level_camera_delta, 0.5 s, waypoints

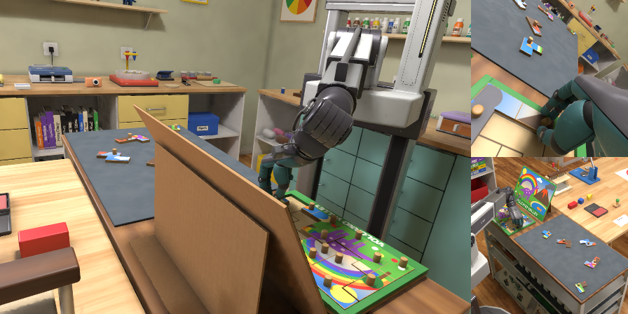R 110 328 663, -1 100 1, -45 -2 90, 17, tips 15 32 122, 24 63 122, 7 65 123, -8 30 74, -17 32 65. Base. Camera 360, 3 34 94, 100 -9 0

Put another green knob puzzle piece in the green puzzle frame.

R500492501500500500507t500497500i500505501m500502500r500501504l500501506 B500500500
